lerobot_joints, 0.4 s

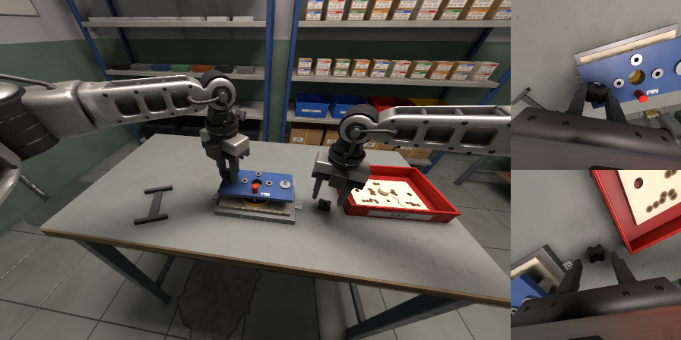R joints 102 45 -108 107 -84 79 -99, 430 -184 50, 0 0 -100, -37 -93 0, 52. L joints 97 26 -93 92 -83 90 -150, 462 81 99, 0 0 -100, -58 -81 0, 32. Torso joints 367. Base. Head 1 40. Camera 125 2 399, 76 2 -64, 2 -100 0
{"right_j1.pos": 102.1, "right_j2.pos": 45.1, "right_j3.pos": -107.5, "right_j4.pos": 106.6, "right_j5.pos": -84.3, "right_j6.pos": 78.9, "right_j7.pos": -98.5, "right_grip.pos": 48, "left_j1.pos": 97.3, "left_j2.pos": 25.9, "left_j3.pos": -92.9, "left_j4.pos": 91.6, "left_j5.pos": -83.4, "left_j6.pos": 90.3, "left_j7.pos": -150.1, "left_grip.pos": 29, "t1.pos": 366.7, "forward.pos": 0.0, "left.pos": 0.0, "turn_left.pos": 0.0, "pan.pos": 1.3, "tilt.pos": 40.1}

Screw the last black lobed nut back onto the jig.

{"right_j1.pos": 102.1, "right_j2.pos": 45.1, "right_j3.pos": -107.5, "right_j4.pos": 106.6, "right_j5.pos": -84.4, "right_j6.pos": 78.9, "right_j7.pos": -98.5, "right_grip.pos": 48, "left_j1.pos": 97.4, "left_j2.pos": 25.8, "left_j3.pos": -92.8, "left_j4.pos": 91.5, "left_j5.pos": -83.4, "left_j6.pos": 90.4, "left_j7.pos": -150.5, "left_grip.pos": 48, "t1.pos": 366.8, "forward.pos": -0.1, "left.pos": 0.0, "turn_left.pos": 0.0, "pan.pos": 1.3, "tilt.pos": 40.1}
